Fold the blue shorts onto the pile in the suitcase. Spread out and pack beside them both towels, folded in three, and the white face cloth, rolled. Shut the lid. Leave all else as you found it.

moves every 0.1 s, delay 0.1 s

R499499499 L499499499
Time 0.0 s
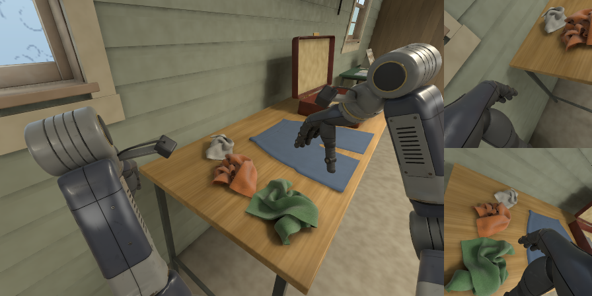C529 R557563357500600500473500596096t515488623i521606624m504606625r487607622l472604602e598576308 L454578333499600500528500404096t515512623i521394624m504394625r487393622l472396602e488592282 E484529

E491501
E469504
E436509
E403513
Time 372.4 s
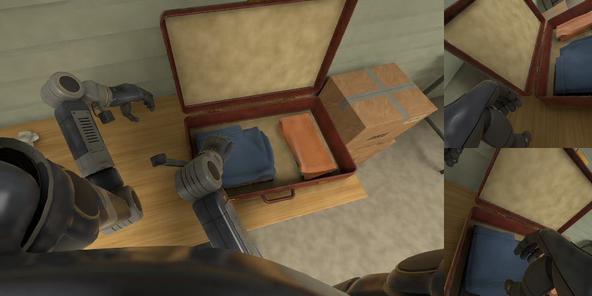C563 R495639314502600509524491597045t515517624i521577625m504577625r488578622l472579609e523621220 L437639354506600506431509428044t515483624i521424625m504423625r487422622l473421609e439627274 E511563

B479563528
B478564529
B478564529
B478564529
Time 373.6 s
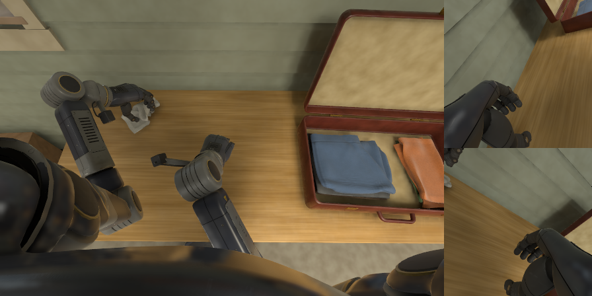C563 R495639314502600509524491597045t515517624i521577625m504577625r488578622l472579609e524621220 L437639354506600506431509428044t515483624i521424625m504423625r487422622l473421609e440627274 E511563

B483551523
B484548522
B485545520
B486543519
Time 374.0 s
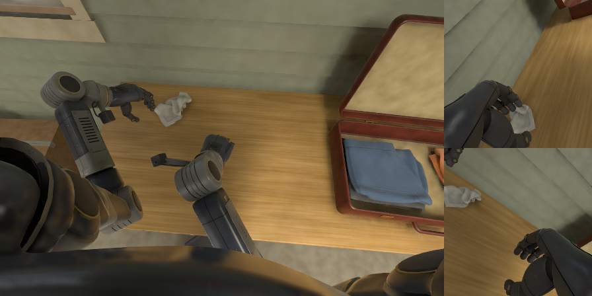C563 R496639314502600509524491597045t515517624i521577625m504577625r488578622l472579609e524621220 L438639355507600506431509428044t515483624i521424625m504423625r487422622l473421609e441627274 E511563

B487539518
B488535516
B490531514
B491528512
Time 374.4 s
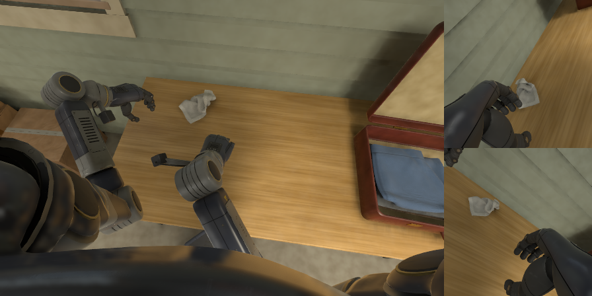C563 R496639314503600509524491597045t515517624i521577625m504577625r488578622l472579609e525621220 L438639355507600506431509428044t515483624i521424625m504423625r487422622l473421609e441627274 E511563

B492524511
B494520509
B496515507
B497511505
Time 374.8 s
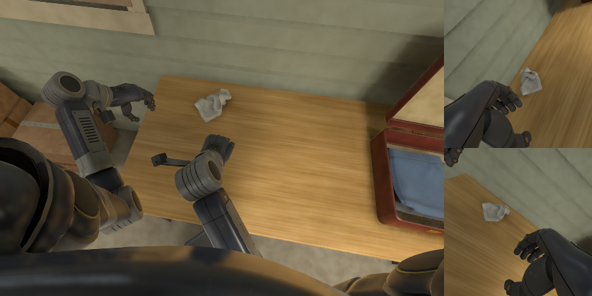C563 R496639314502600509524491597045t515517624i521577625m504577625r488578622l472579609e524621221 L438639355506600506431509428044t515483624i521424625m504423625r487422622l473421609e441627274 E511563

B498506503
hold
hold
hold
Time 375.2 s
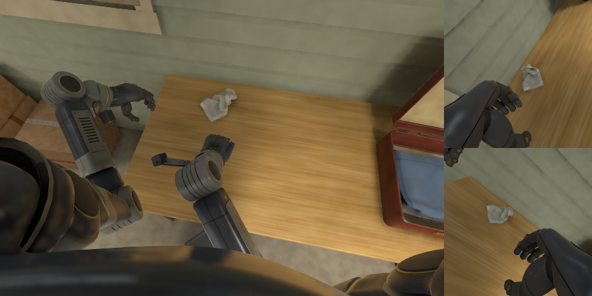C563 R496639314502600509524491597045t515517624i521577625m504577625r488578622l472579609e524621220 L438639355506600506431509428044t515483624i521424625m504423625r487422622l473421609e440627274 E511563

hold
hold
hold
hold
